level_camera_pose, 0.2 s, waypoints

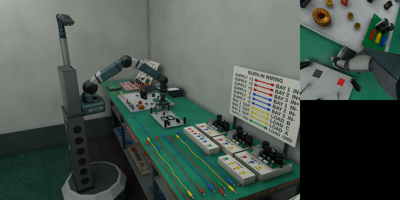R 89 697 1788, 5 80 -60, -7 60 79, 0, tips 77 35 109, 22 45 117, 6 36 74. Base. Camera 1527, -1 33 94, 100 3 0
R522674697505580440493560579000t500500500i500500500m500500500 B500500500

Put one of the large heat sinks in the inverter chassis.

R520667691492580440510560579000t484513505i499496497
